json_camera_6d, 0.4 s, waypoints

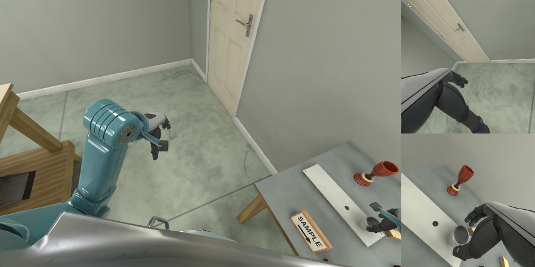R 593 300 523, 0 61 80, 91 -32 25, 61, tips 15 9 124, 24 84 125, 7 84 126. L -124 20 497, 0 61 80, -16 79 -60, 96, tips 15 12 123, 21 -106 124, 4 -106 125. Base. Camera 675, 0 -61 -80
{"right": {"position": [0.593, 0.300, 0.523], "rotation": [-0.408, -0.727, 0.553, 0.913, -0.324, 0.248], "gripper": 0.061, "thumb": [0.015, 0.009, 0.124], "index": [0.024, 0.084, 0.125], "middle": [0.007, 0.084, 0.126]}, "left": {"position": [-0.124, 0.020, 0.497], "rotation": [0.987, 0.128, -0.097, -0.160, 0.785, -0.598], "gripper": 0.096, "thumb": [0.015, 0.012, 0.123], "index": [0.021, -0.106, 0.124], "middle": [0.004, -0.106, 0.125]}, "base": [0.000, 0.000, 0.000]}

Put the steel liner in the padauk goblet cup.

{"right": {"position": [0.593, 0.309, 0.534], "rotation": [-0.408, -0.727, 0.553, 0.913, -0.323, 0.249], "gripper": 0.061, "thumb": [0.015, 0.008, 0.124], "index": [0.024, 0.084, 0.125], "middle": [0.007, 0.085, 0.126]}, "left": {"position": [-0.124, 0.020, 0.497], "rotation": [0.987, 0.128, -0.097, -0.160, 0.785, -0.598], "gripper": 0.096, "thumb": [0.015, 0.012, 0.123], "index": [0.021, -0.106, 0.124], "middle": [0.004, -0.106, 0.125]}, "base": [0.000, 0.000, 0.000]}
